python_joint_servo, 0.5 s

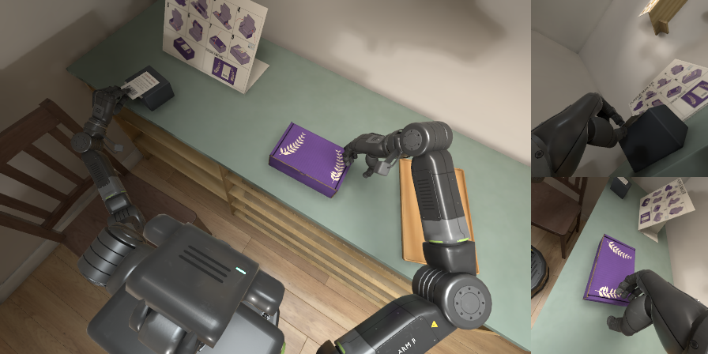R joints 108 31 -77 72 103 -86 -28, 581 -131 967, -6 -20 -98, 30 93 -21, 43, tips 15 17 125, 21 76 126, 4 75 125, -12 76 122, -27 78 110. L joints 18 28 61 79 108 -54 -89, 460 670 879, 94 16 -29, -30 6 -95, 0, tips 16 -41 124, 18 -52 126, 6 -45 63, -10 -42 56, -22 -41 51. Torso joints 173. Base. Camera 158 -49 1602, 37 17 -91, 53 -85 5
right.servo_j([1.879, 0.540, -1.337, 1.264, 1.801, -1.504, -0.490])
right.gripper.move(0.043)
right.move_thumb(0.015, 0.017, 0.125)
right.move_index(0.021, 0.076, 0.126)
right.move_middle(0.004, 0.075, 0.125)
right.move_ring(-0.012, 0.076, 0.122)
right.move_little(-0.027, 0.078, 0.110)
left.servo_j([0.322, 0.495, 1.073, 1.374, 1.893, -0.944, -1.552])
left.gripper.move(0.000)
left.move_thumb(0.016, -0.041, 0.124)
left.move_index(0.018, -0.052, 0.126)
left.move_middle(0.006, -0.045, 0.063)
left.move_ring(-0.010, -0.042, 0.056)
left.move_little(-0.022, -0.041, 0.051)
torso.move(0.173)
base.move(0.000, 0.000, 0.000)

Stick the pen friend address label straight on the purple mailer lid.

right.move_index(0.021, 0.075, 0.125)
left.servo_j([0.318, 0.498, 1.068, 1.393, 1.884, -0.934, -1.530])
left.move_thumb(0.017, -0.053, 0.119)
left.move_index(0.019, -0.037, 0.120)
left.move_ring(-0.010, -0.044, 0.055)
left.move_little(-0.021, -0.042, 0.051)
